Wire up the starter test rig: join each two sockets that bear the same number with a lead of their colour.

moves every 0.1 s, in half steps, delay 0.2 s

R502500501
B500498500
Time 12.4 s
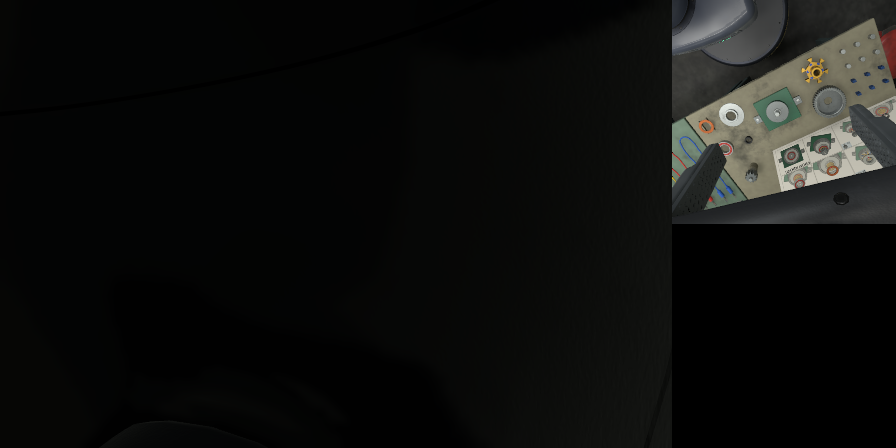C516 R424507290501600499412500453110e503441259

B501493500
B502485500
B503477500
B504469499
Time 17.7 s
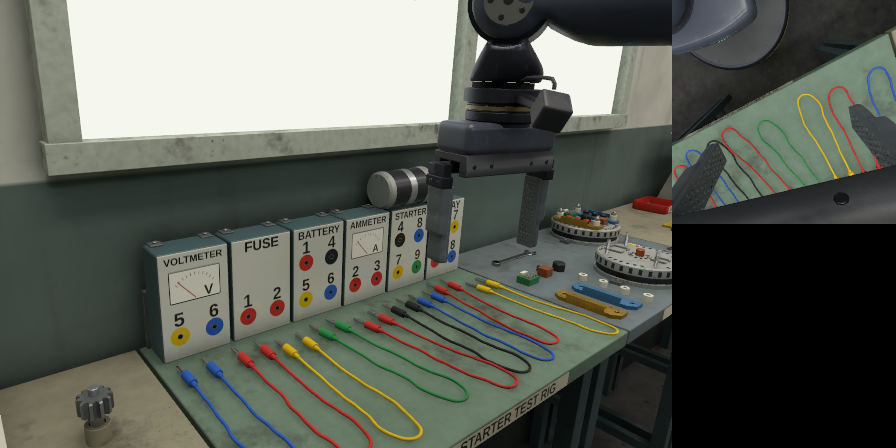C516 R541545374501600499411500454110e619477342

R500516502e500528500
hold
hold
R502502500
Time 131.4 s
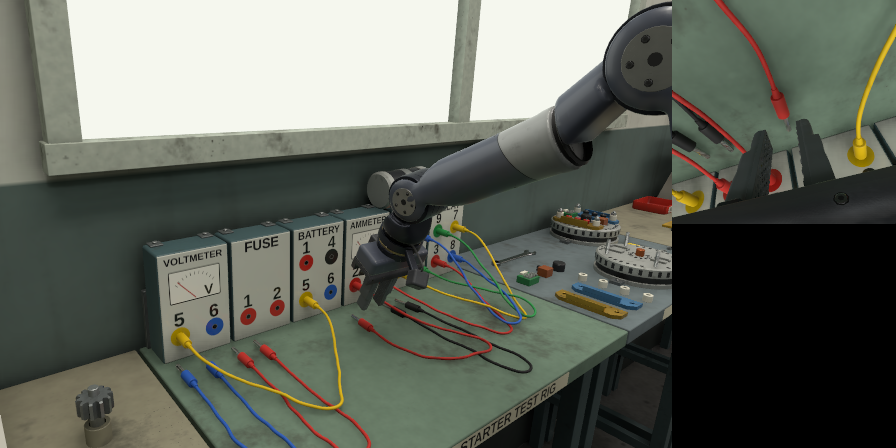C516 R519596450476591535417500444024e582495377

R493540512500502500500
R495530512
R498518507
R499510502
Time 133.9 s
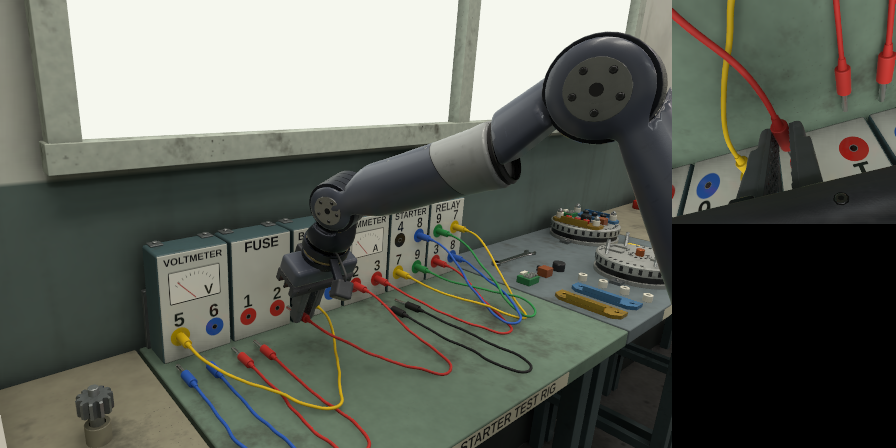C516 R489597438475591532421500439012e567502376

hold
hold
hold
R500496502
R500496506
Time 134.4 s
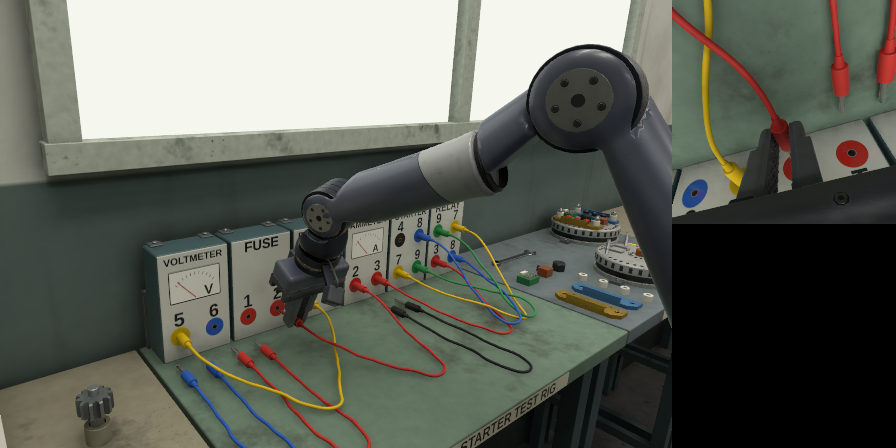C516 R488599439475591532421500439012e564504378

R497496511
R493496514
R491498515
R489500515
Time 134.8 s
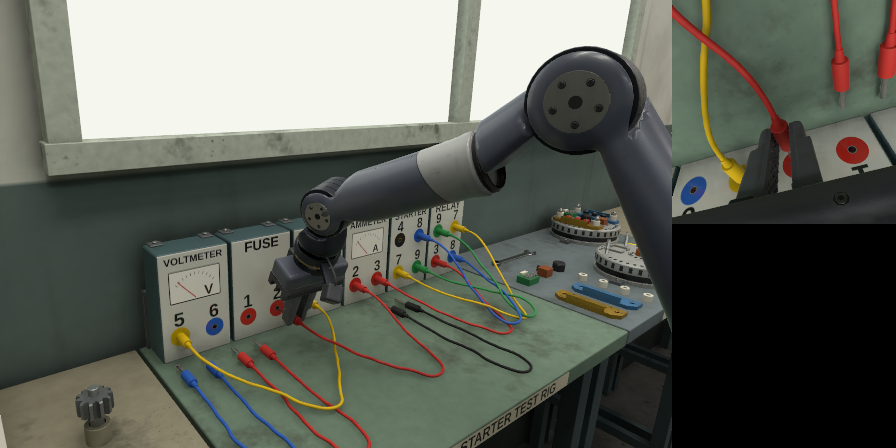C516 R487598441475591532421500439012e564505379

R488498519
R487498522
R483498523
R483498525502500501500
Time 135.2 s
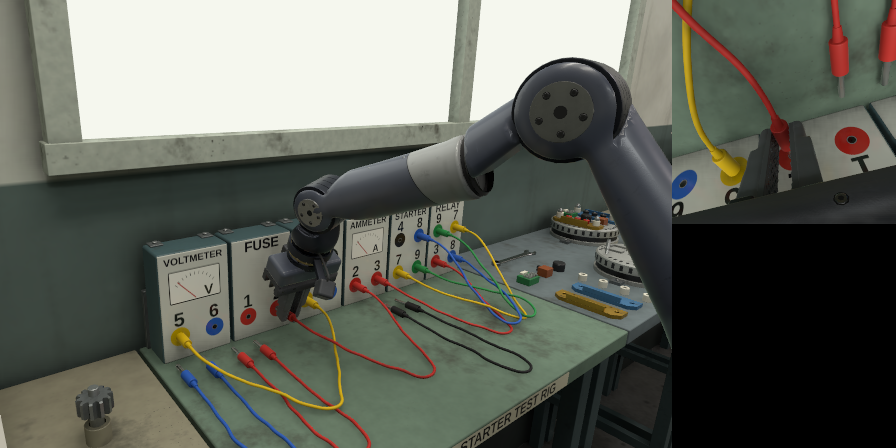C516 R484599444475591532421500438012e562507381

R480498528
R480496528
hold
R491496515
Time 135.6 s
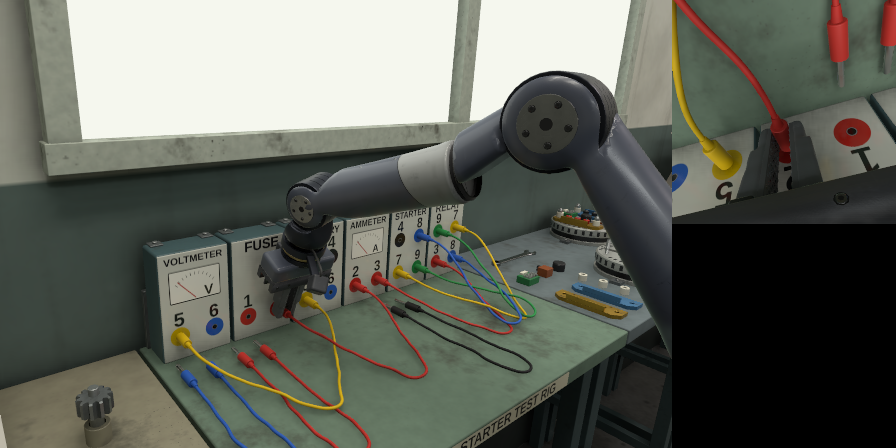C516 R482599447476592531421500438012e559511383

R498496507
R504496499
R505496497
R505496497
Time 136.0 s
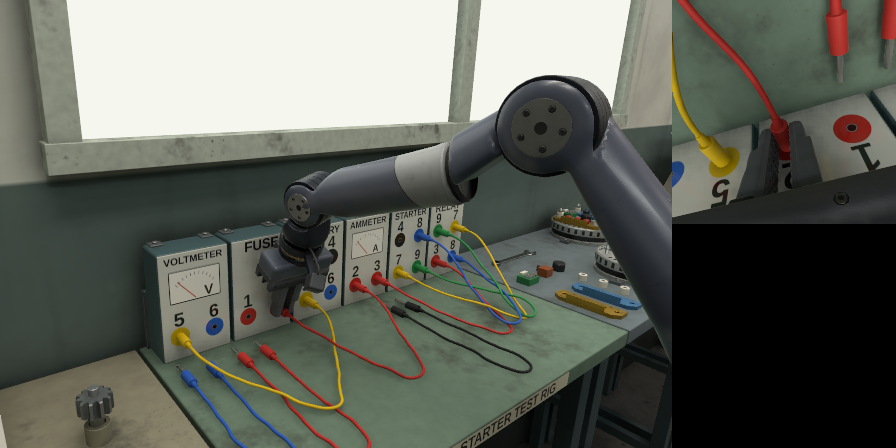C516 R481599447476592531421500438012e559511384

hold
hold
R505496497500500500511
hold
hold
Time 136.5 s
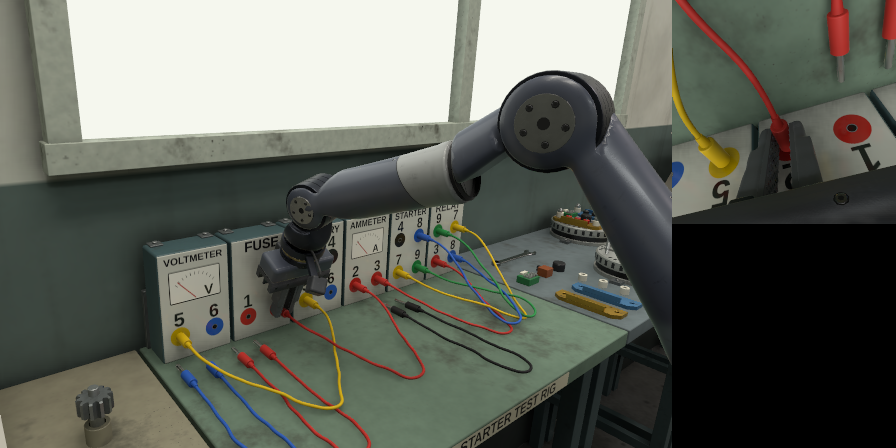C516 R481599448474591532421500438012e560510383

hold
R502498500
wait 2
R505484497
R511468493502500501500
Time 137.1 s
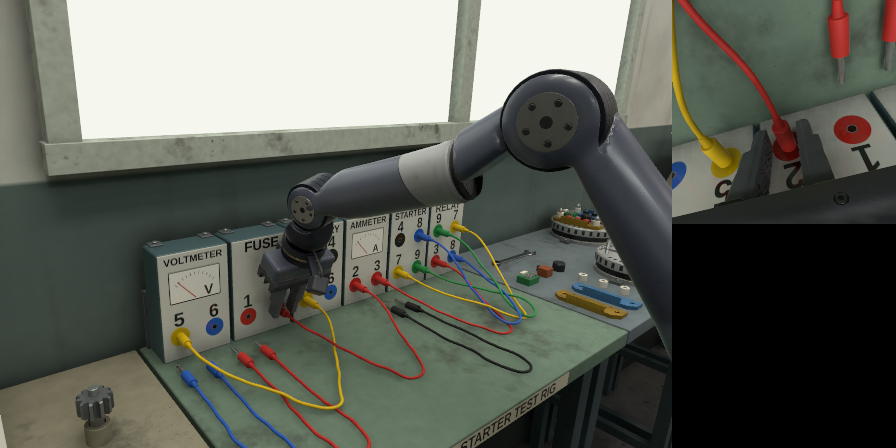C516 R482599447475591532421500438023e560510383

R530456495513500509500
R551454500520500516500
R568468508520500516500
R570486518516500513500
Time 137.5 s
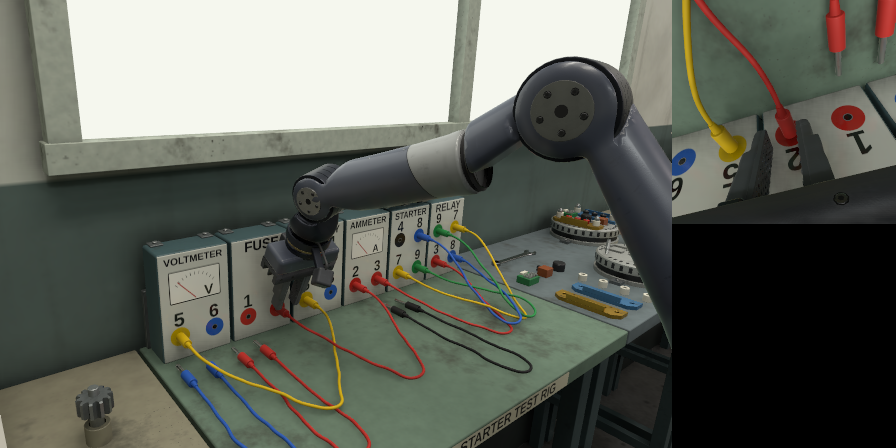C516 R484593446472589536421500438023e564505380

R547496523
R518498522
R501500514
hold
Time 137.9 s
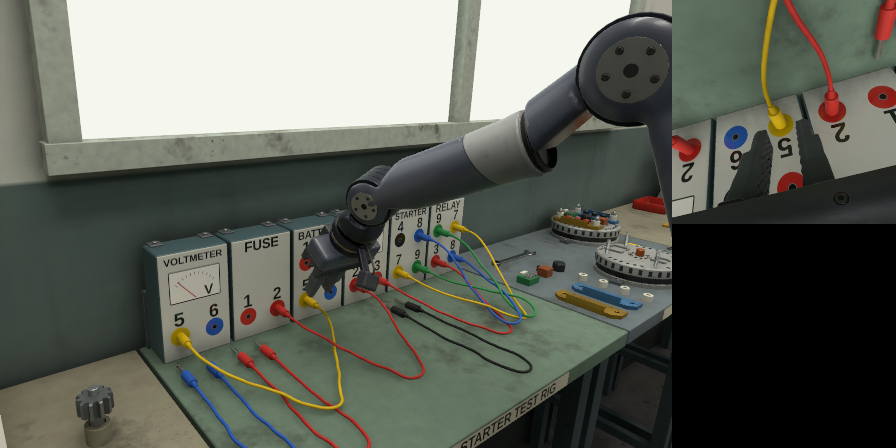C516 R497589450464582545421500438023e575498376

R502498501
hold
R502500500
R499506502
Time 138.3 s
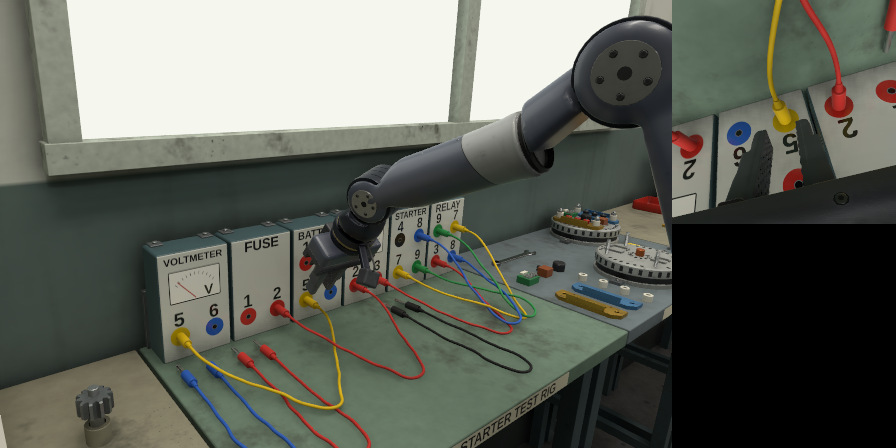C516 R497589452464582545421500438023e574498377

R496514507
R493526514
R490532517
R490530517
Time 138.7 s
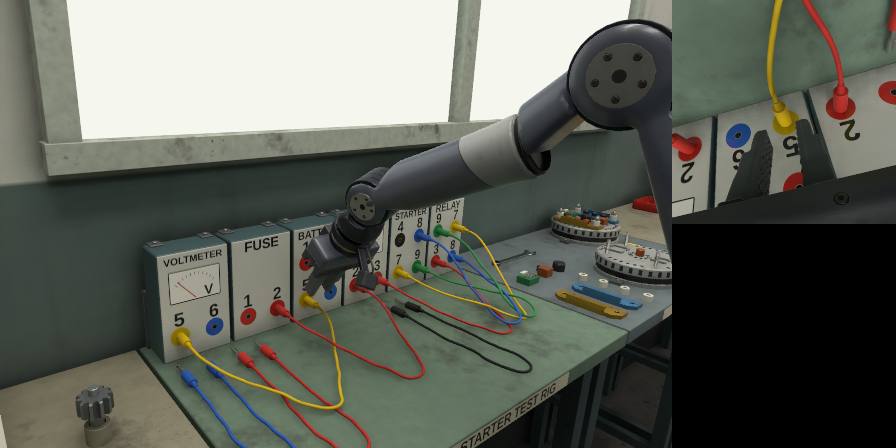C516 R496591452464582545421500438023e573499378

R493522512
R496514507
R499506504
R500502502
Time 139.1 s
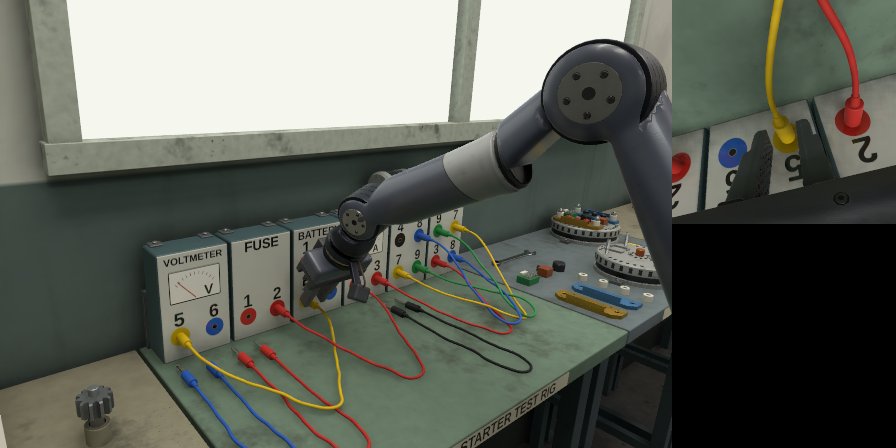C516 R494597456465582545421500438023e569503382

hold
hold
R501498498500500502476
hold
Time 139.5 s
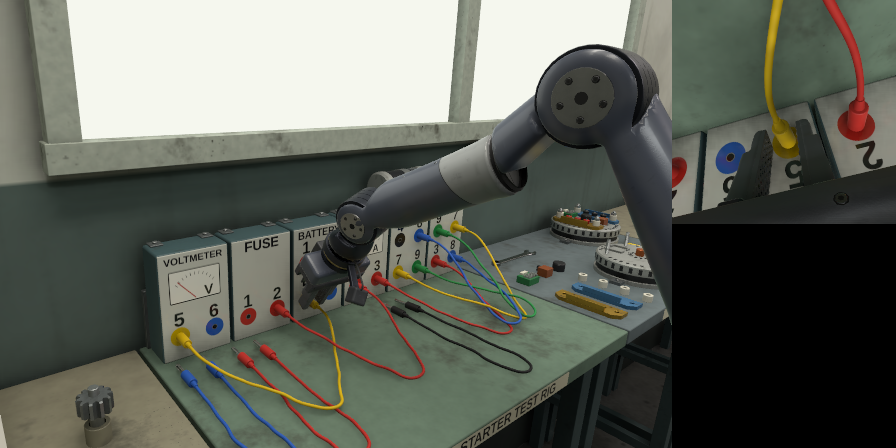C516 R494598457465582545421500438023e569504383

hold
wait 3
R499498504
R496498509
R491498515
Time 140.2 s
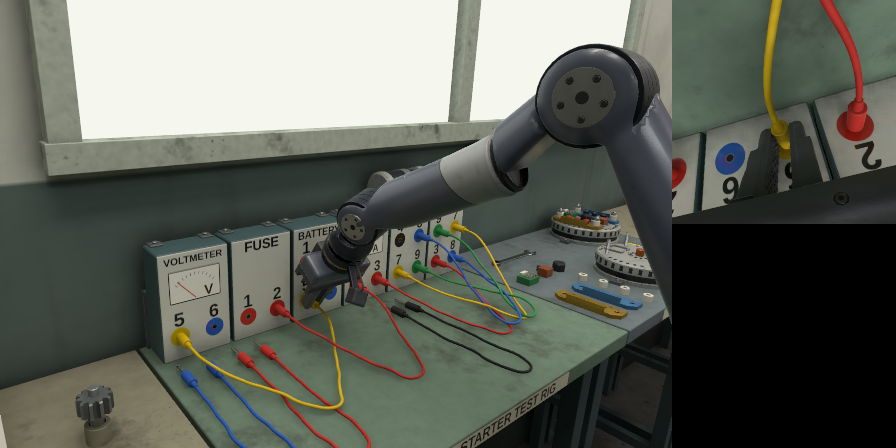C516 R494598456464582545421500438012e569504383

R488498519
R488498517
R491498515
R498498507
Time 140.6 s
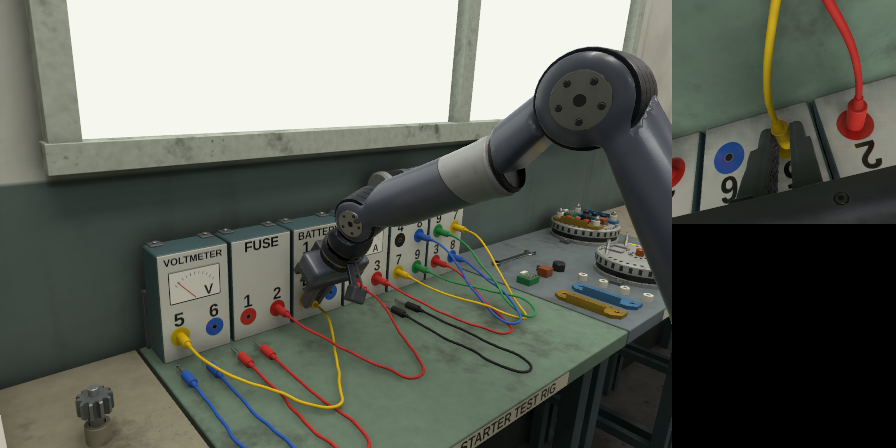C516 R493598457465583544421500438012e568505384

R504498499
R505498497
hold
hold
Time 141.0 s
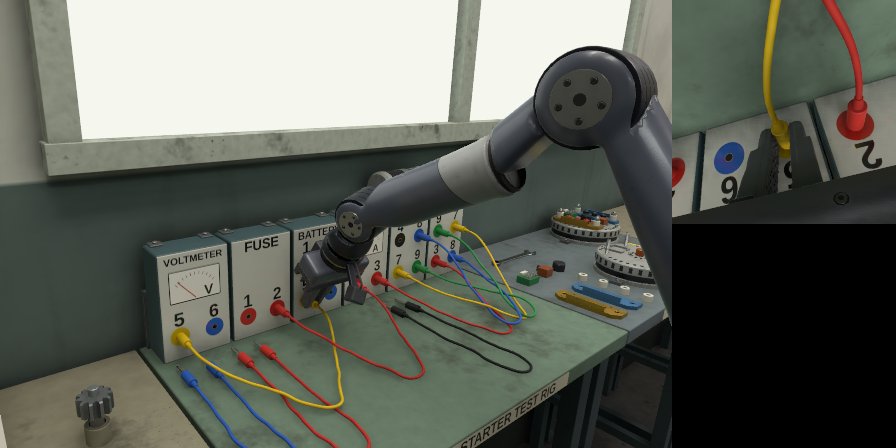C516 R493598457464582545421500438012e568504383

R504498499502502500511
hold
hold
hold
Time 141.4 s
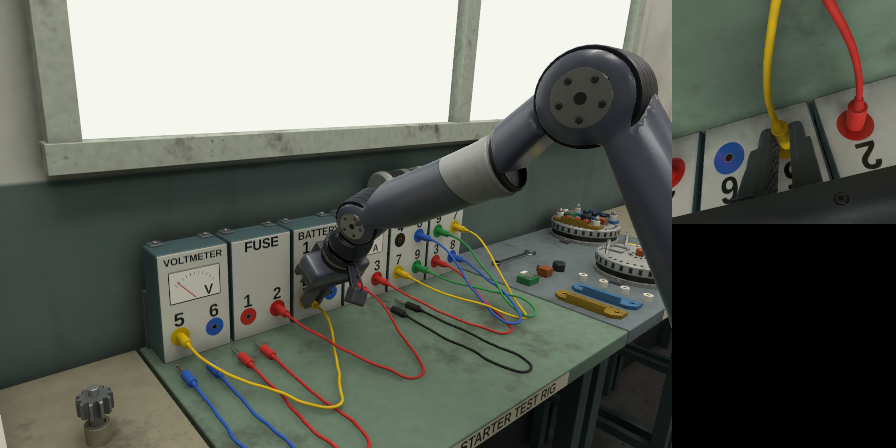C516 R493599457464582545421500438016e568504383

hold
hold
R508486492
R511474479498500500500
R501468454495500497500
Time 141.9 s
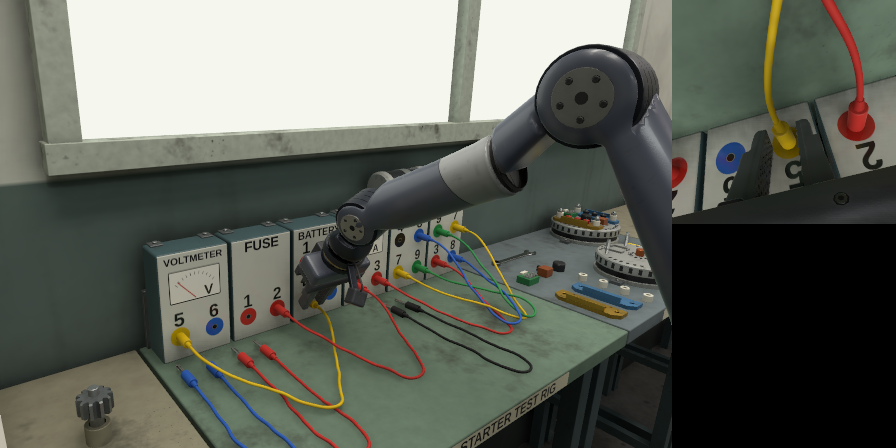C516 R494598457465581546421500439023e569504383

R485472430492500494500
R465484416490500492500
R454500415487500491500
R451508419487500491500
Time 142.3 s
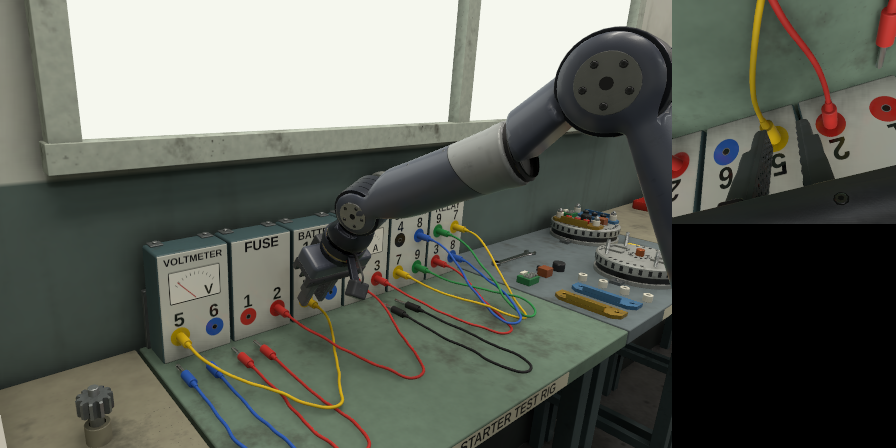C516 R493593447466584543421500439023e571500377

R457506428487500491500
R470504446490498494500
R482502467495498497500
R492500485
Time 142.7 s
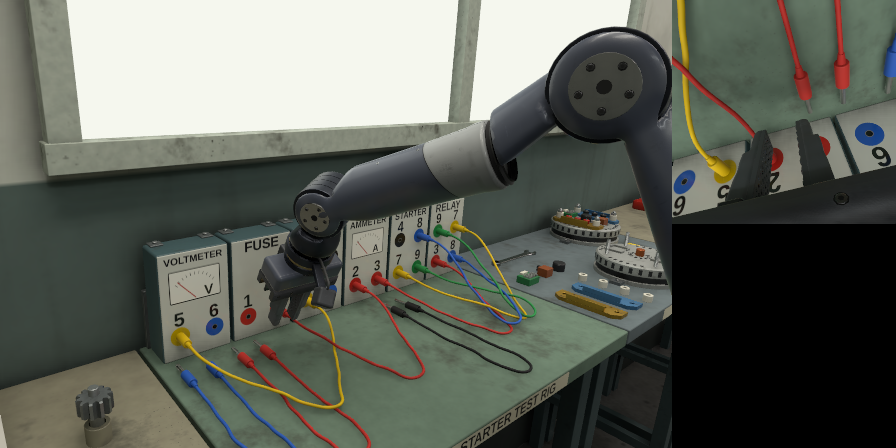C516 R483594430473589536421500439023e565501372

hold
hold
R505512497
R505526497
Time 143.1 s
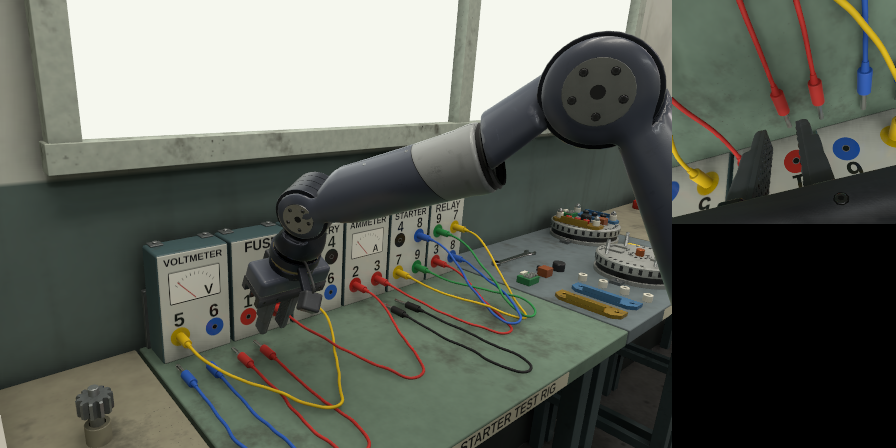C516 R480594425474590534421500438023e563502371

R500538502
R494544510
R493540512
R494528510
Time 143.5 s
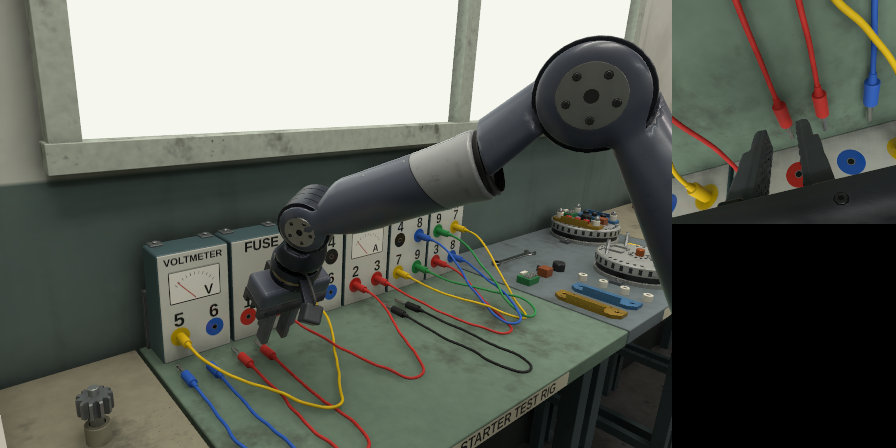C516 R480599425474590534421500438023e561504372

R498518507
R499508504
hold
hold
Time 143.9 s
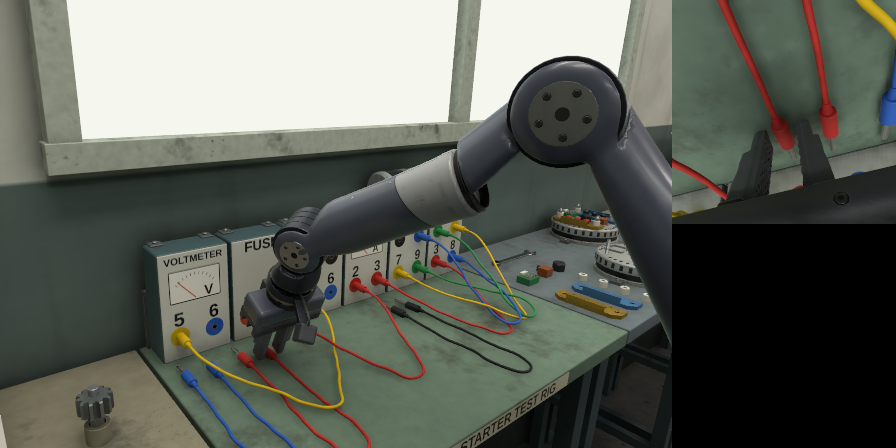C516 R478606427474591534421500438023e558507374

R502498500500500500476
hold
hold
hold
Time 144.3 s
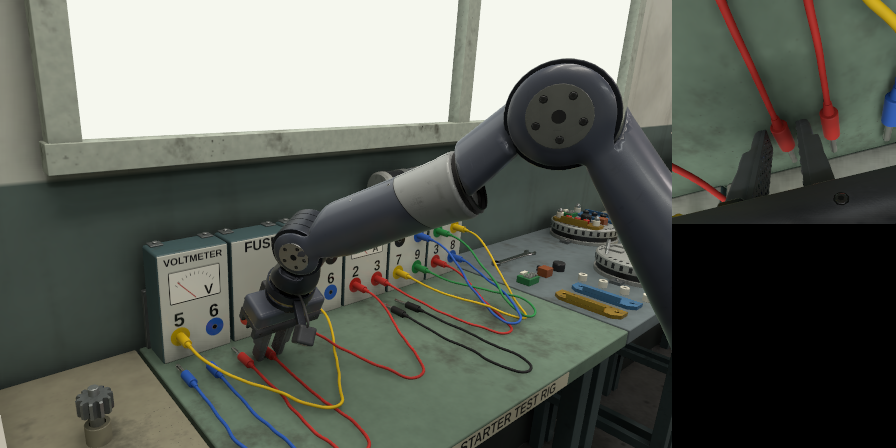C516 R478607428474591534421500438022e557508374

hold
hold
R504488499
R502476500
R501462504
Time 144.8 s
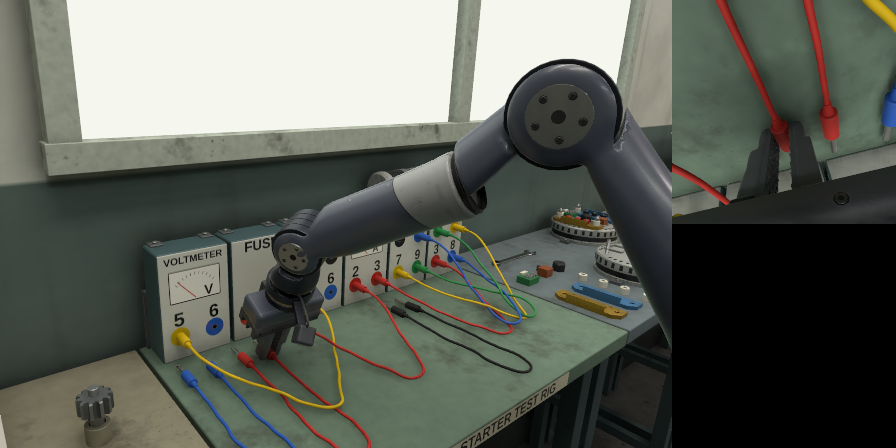C516 R478607428474591533421500438012e557508374

R498458509
R495468514
R494486516
R497496511
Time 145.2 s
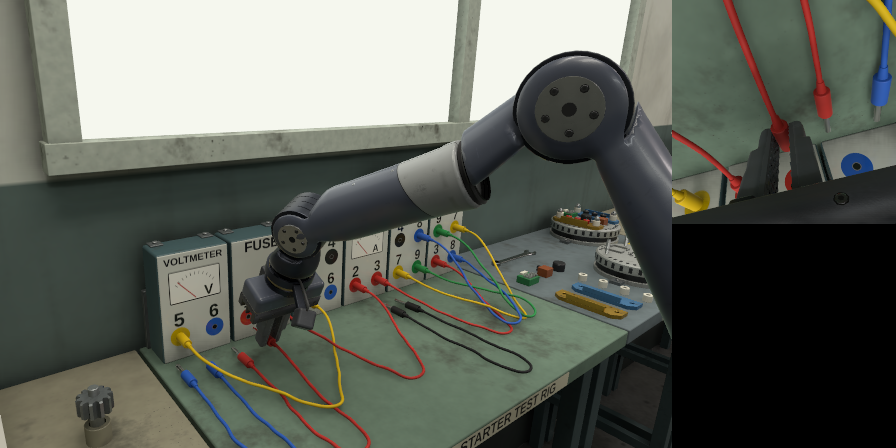C516 R478600428474591533421500438012e559506374

hold
R502498500
hold
hold
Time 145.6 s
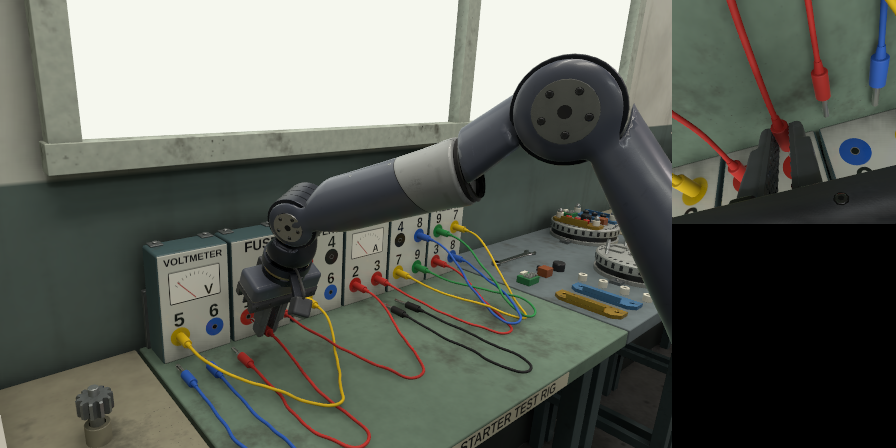C516 R477599431474591533421500438012e559507375

R500498502498502499500
R500498506495502497500
R497498511
R493498512
R491498515
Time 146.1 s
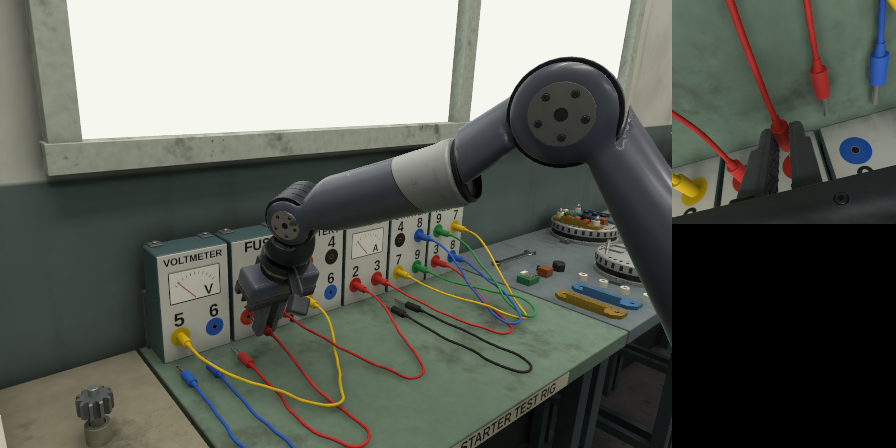C516 R476599431475591532421500439012e558508375

R490498517
R488498519
R487498522
R483498525
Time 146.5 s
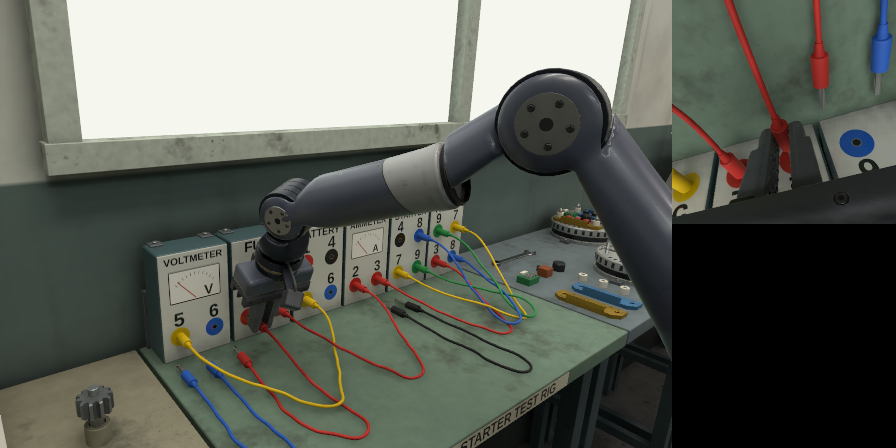C516 R474599434475592532421500439012e556510377

R483496525
R482496527
R482498525
R490498517
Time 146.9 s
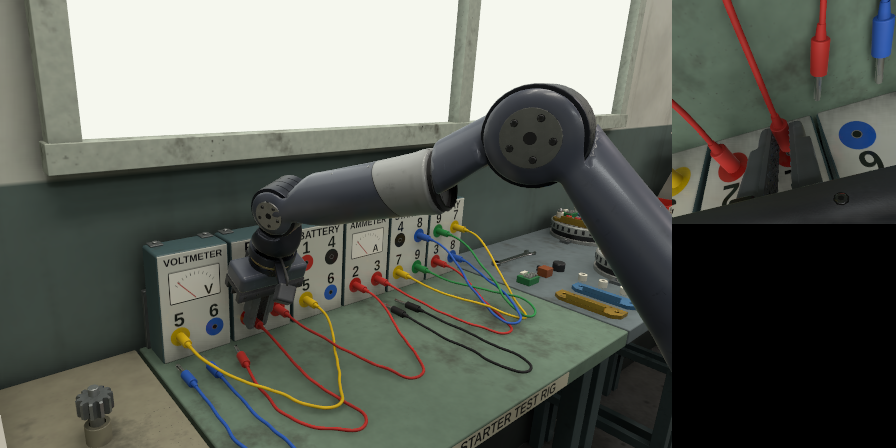C516 R471599437477592530421500439012e553514380

hold
R500498506
R505498497
R507498496
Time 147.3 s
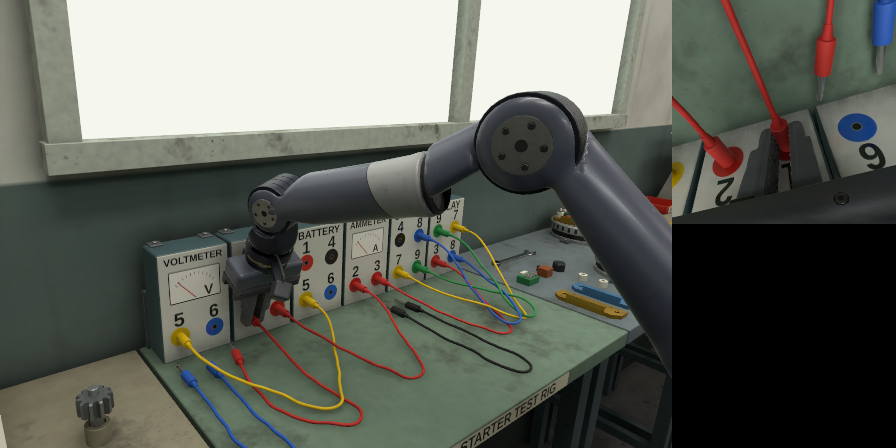C516 R470599439477593530421500439012e552515381

hold
hold
R505498497500500500512
hold
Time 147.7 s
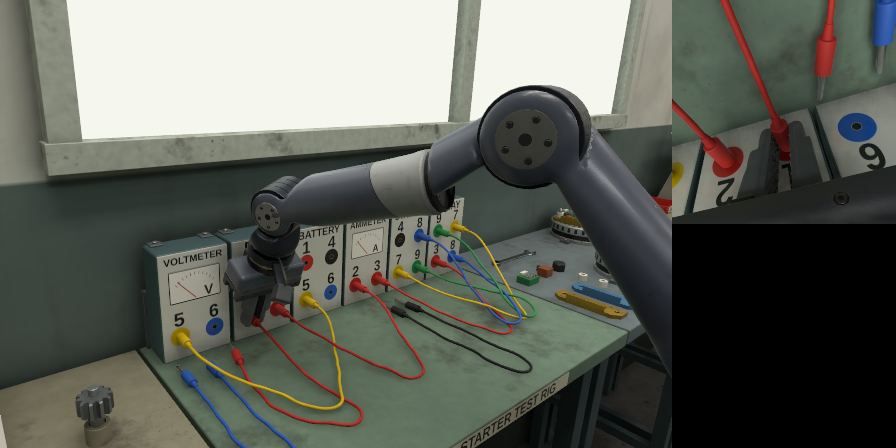C516 R470599439475592532421500438012e554513380

hold
hold
hold
hold
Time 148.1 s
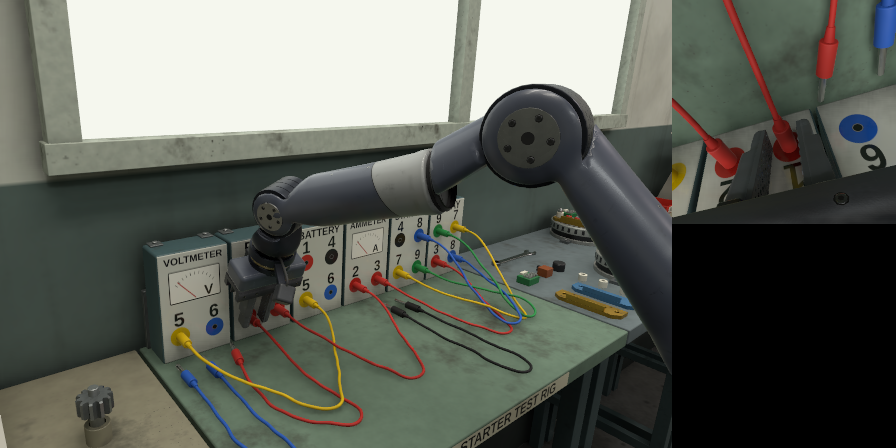C516 R471599439475592532421500438024e554513380

R508486492
R512474483502502500500
R507468463507510504500
R499474445511516510500
R489484441513520511500
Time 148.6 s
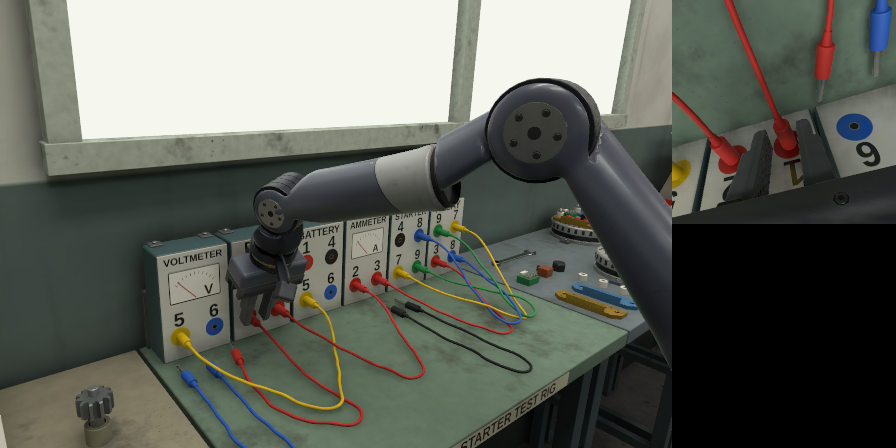C516 R472596437475591532421500439024e555511378

R482496445515520509500
R484504459512516507500
R489502474508510506500
R497500488
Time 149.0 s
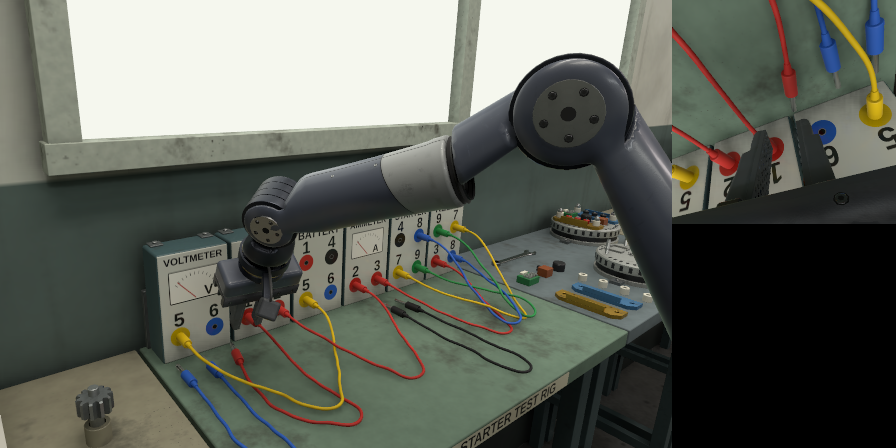C516 R469593425475586544413500450024e556507369

hold
hold
hold
R507510494500504500500
